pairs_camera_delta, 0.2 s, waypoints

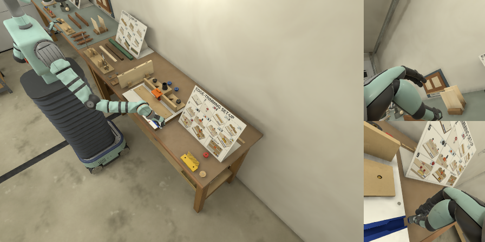R -143 29 1391, 1 61 79, 98 14 -11, 1, tips 13 29 104, 20 43 106, 6 43 105. L -1051 -814 1793, 51 -12 85, 0 99 14, 60, tips 12 -3 104, 18 -76 105, 4 -76 105. Base. Camera 1182, 0 -61 -80

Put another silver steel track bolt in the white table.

R: position x=-3 y=-2 z=+4 rotation rx=+0.0 ry=-0.5 rz=-0.7 grip=-1 thumb thumb_x=+0 thumb_y=+3 thumb_z=-1 index index_x=+0 index_y=+0 index_z=-1 middle middle_x=+0 middle_y=-1 middle_z=+0 | L: position x=+0 y=+0 z=+0 grip=+1 thumb thumb_x=+0 thumb_y=+0 thumb_z=+0 index index_x=+0 index_y=+0 index_z=+0 middle middle_x=+0 middle_y=-1 middle_z=+0 | base forward=+0 left=+0 turn_left=+0.0
